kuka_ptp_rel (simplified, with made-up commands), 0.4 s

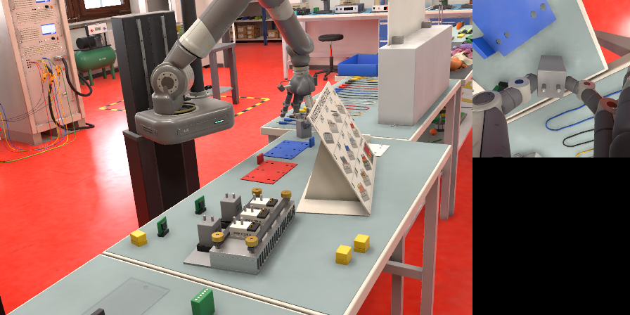R joints -46 40 48 111 -55 55 -67, 117 504 71, 0 0 -100, -98 21 0, 33, tips 0 -30 175, 30 111 168, 0 27 178, -30 112 167. Torso joints 725. Base. Camera 1519 -767 606, -78 53 -34, 58 81 -8

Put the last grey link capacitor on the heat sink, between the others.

PTP_REL {A1 2.15, A2 -2.60, A3 1.50, A4 1.02, A5 1.93, A6 1.15, A7 -0.64}
GRIP(18.7)
SET_index({index_x 0.0, index_y -0.9, index_z 0.4})
SET_ring({ring_x 0.0, ring_y -9.9, ring_z 6.1})
